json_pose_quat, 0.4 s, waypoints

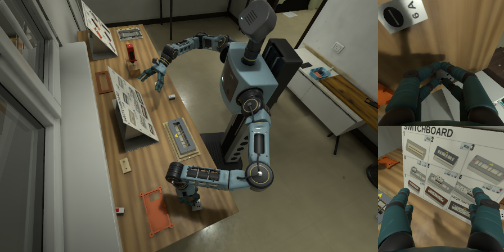R 521 -139 199, 59 60 -53, 71 -70 0, 112, tips 19 -66 131, 19 66 131, -19 66 131, -19 -66 131. L 346 481 45, -34 25 -90, -94 -5 34, 0, tips 19 6 131, 19 -7 131, -19 -11 131, -19 10 132. Base. Camera 462 680 933, -15 -56 -81, -99 13 9
{"right": {"position": [0.521, -0.139, 0.199], "rotation": [0.187, -0.808, -0.338, -0.446], "gripper": 0.112, "thumb": [0.019, -0.066, 0.131], "index": [0.019, 0.066, 0.131], "middle": [-0.019, 0.066, 0.131], "ring": [-0.019, -0.066, 0.131]}, "left": {"position": [0.346, 0.481, 0.045], "rotation": [0.032, 0.691, -0.690, -0.216], "gripper": 0.000, "thumb": [0.019, 0.006, 0.131], "index": [0.019, -0.007, 0.131], "middle": [-0.019, -0.011, 0.131], "ring": [-0.019, 0.010, 0.132]}, "base": [0.000, 0.000, 0.000]}

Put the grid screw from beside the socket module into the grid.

{"right": {"position": [0.520, -0.139, 0.199], "middle": [-0.019, 0.065, 0.132], "ring": [-0.019, -0.065, 0.132]}, "left": {"position": [0.358, 0.443, 0.083], "rotation": [0.067, 0.740, -0.661, -0.101], "thumb": [0.019, 0.004, 0.130], "index": [0.019, -0.003, 0.129], "middle": [-0.019, -0.005, 0.129], "ring": [-0.019, 0.004, 0.129]}, "base": [0.000, 0.001, 0.000]}
